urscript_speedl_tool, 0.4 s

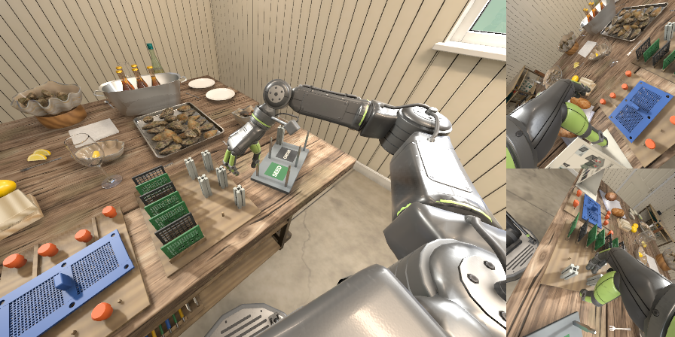R -25 385 389, 1 100 2, -92 2 -40, 42, tips 15 18 124, 24 75 125, 6 75 125, -10 41 66, -21 40 59. L -514 222 47, 0 100 1, 42 1 -91, 96, tips 15 12 123, 21 -106 124, 4 -106 125, -13 -107 122, -28 -104 102. Base. Camera 546, 0 71 71, 100 0 0

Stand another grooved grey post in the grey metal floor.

speedl(in_tool([0.051, 0.061, 0.031, -0.01, -0.02, -0.55]), a=5) # right
rq_move(144) # right
set_thumb([0.000, 0.000, 0.000]) # right
set_index([0.000, 0.000, 0.000]) # right
set_middle([0.000, 0.000, 0.000]) # right
set_ring([0.000, 0.000, 0.000]) # right
set_little([0.000, 0.000, 0.000]) # right
speedl(in_tool([-0.001, 0.000, 0.000, 0.00, 0.00, 0.00]), a=5) # left
rq_move(0) # left
set_thumb([0.000, 0.000, 0.000]) # left
set_index([0.000, 0.000, 0.000]) # left
set_middle([0.000, 0.000, 0.000]) # left
set_ring([0.000, 0.000, 0.000]) # left
set_little([0.000, 0.000, 0.000]) # left
set_base([0.000, 0.000, 0.000])
